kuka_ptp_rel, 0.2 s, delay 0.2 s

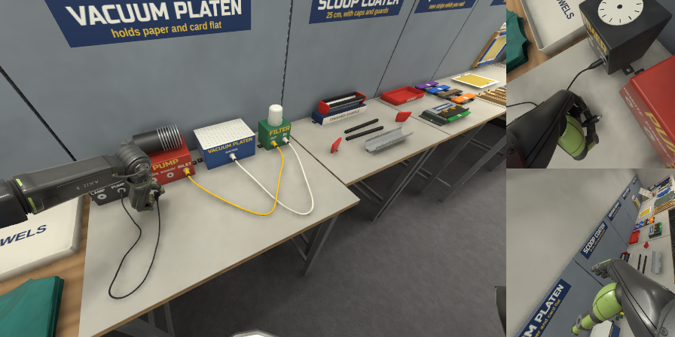R joints 111 52 -55 116 -128 92 -42, 498 -209 1430, 81 56 -19, 57 -82 -3, 96, tips 15 -12 123, 21 106 124, 4 106 125, -13 107 122, -28 104 102. L joints 83 41 -101 82 -106 76 -18, 569 253 852, 37 -39 -85, 29 -82 50, 0, tips 18 -36 105, 19 -57 107, 7 -45 63, -10 -43 56, -22 -42 51. Torso joints 429. Base. Camera 104 -11 1402, 71 -9 -69, -13 -99 0

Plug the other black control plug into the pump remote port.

R: PTP_REL {A1 0.07, A2 0.01, A3 0.04, A4 0.06, A5 0.05, A6 0.09, A7 0.02}
L: PTP_REL {A1 -0.55, A2 -2.21, A3 0.88, A4 -6.31, A5 1.52, A6 -0.59, A7 -4.38}
L: GRIP(0.3)
